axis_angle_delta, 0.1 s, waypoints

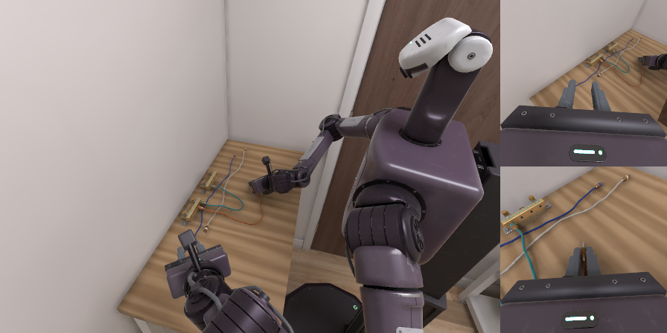R 508 -128 29, 72 -33 -61, -42 -91 0, 9. L 416 352 236, 71 -50 -50, -57 -82 1, 28. Base. Camera 153 578 730, 37 -70 -61, -87 -49 3

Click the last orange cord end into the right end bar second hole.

right position: 0.9 0.6 2.4; rotation: -0.70 0.38 0.60 0.4; gripper: 0.0
left position: 0.0 0.0 0.0; rotation: 0.03 0.23 0.97 0.8
base: 0.0 0.0 0.0
